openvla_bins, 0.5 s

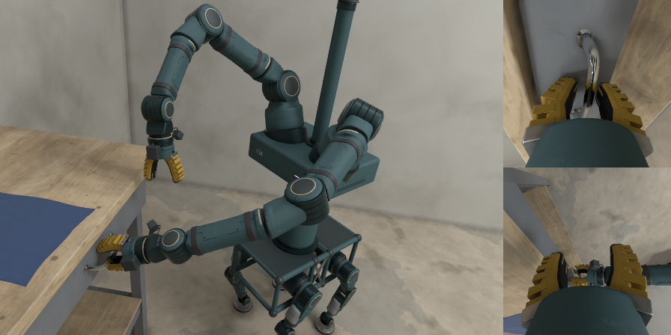R -250 27 1041, 1 94 34, 97 7 -22, 60. L -372 224 938, -96 16 22, 24 87 43, 30. Camera 1474, 10 -87 -48

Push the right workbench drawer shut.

128 128 128 128 128 128 171 101 124 129 128 128 128 82
